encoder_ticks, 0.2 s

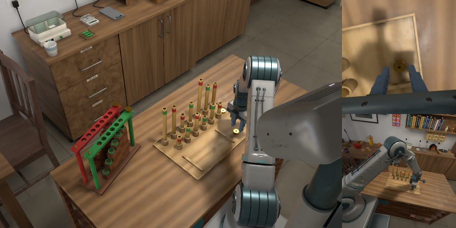R joints 54 48 0 95 -2 36 -133, 382 -449 53, -1 -3 -100, -99 14 0, 36. Torso joints 595. Base. Camera -96 516 1119, 49 -53 -69, -74 -68 0
2660,2591,2049,3132,2020,2456,530,36,595,0,0,2048

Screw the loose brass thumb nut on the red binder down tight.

2678,2595,2064,3122,2029,2476,512,36,595,0,0,2048
